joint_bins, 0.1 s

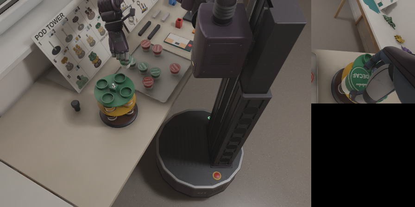R joints 101 41 -92 115 121 -61 -38, 376 -12 221, 0 0 -100, -29 96 0, 26, tips 12 12 104, 13 63 105, 5 37 54, -8 34 49, -18 33 44. Torso joints 592. Base. Camera 261 708 999, 0 -55 -83, -100 0 0

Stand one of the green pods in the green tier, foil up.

131 112 130 111 134 124 126 35 128 128 128 128 128 128 128 128 128 128 128 128 128 128 128 127 128 128 128
